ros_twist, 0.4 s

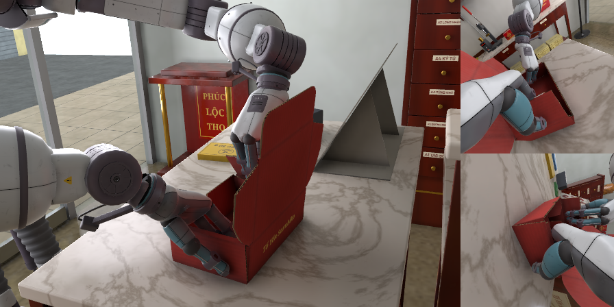R 715 -146 30, 64 -7 -77, 2 100 -7, 3, tips 21 48 152, 29 73 153, 7 70 151. L 698 56 107, 0 8 -100, 5 100 8, 15, tips 22 -26 154, 29 -60 154, 6 -61 154. Base. Camera 1013 -736 482, -39 85 -36, 92 40 -6

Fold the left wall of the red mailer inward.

right_twist: {linear: {x: 0.000, y: 0.000, z: 0.000}, angular: {x: 0.00, y: 0.00, z: 0.00}}
right_gripper: {position: 0.000}
right_thumb: {thumb_x: 0.000, thumb_y: 0.000, thumb_z: 0.000}
right_index: {index_x: 0.000, index_y: 0.000, index_z: 0.000}
right_middle: {middle_x: 0.000, middle_y: 0.000, middle_z: 0.000}
left_twist: {linear: {x: 0.005, y: -0.002, z: -0.012}, angular: {x: -0.02, y: 0.00, z: -0.02}}
left_gripper: {position: 0.000}
left_thumb: {thumb_x: 0.000, thumb_y: 0.000, thumb_z: 0.000}
left_index: {index_x: 0.000, index_y: -0.001, index_z: -0.001}
left_middle: {middle_x: 0.000, middle_y: 0.000, middle_z: 0.000}
cmd_vel: {linear: {x: 0.000, y: 0.000}, angular: {z: 0.000}}
